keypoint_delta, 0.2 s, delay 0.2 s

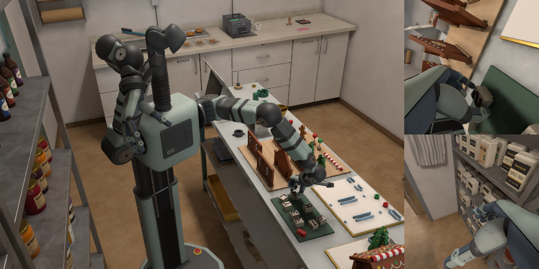R -134 425 691, 61 74 -28, -57 16 -81, 81, tips 13 -10 103, 18 89 104, 3 90 105, -11 90 102. L 335 1028 1151, -25 97 -5, 17 0 -98, 27, tips 12 -12 105, 13 -67 106, 5 -37 63, -8 -34 56. Base. Camera 1048, -3 53 85, 100 6 0

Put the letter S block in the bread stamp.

R500500500500500500500500500 L499504500500499505502499493t500494500i500505500m501500500r500500500 B500500500
